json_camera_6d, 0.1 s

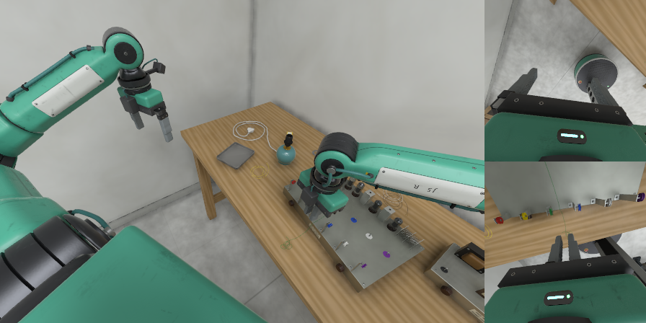R 186 139 532, 0 73 69, 43 62 -65, 12. L -253 -89 563, 0 73 68, 86 35 -38, 110. Base. Camera 605, 0 -73 -69
{"right": {"position": [0.186, 0.139, 0.532], "rotation": [0.901, -0.302, 0.313, 0.435, 0.619, -0.655], "gripper": 0.012}, "left": {"position": [-0.253, -0.089, 0.563], "rotation": [0.518, -0.585, 0.624, 0.855, 0.355, -0.378], "gripper": 0.110}, "base": [0.000, 0.000, 0.000]}

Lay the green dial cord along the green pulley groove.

{"right": {"position": [0.173, 0.170, 0.550], "rotation": [0.900, -0.298, 0.318, 0.436, 0.617, -0.655], "gripper": 0.012}, "left": {"position": [-0.253, -0.089, 0.563], "rotation": [0.518, -0.585, 0.624, 0.855, 0.355, -0.378], "gripper": 0.110}, "base": [0.000, 0.000, 0.000]}
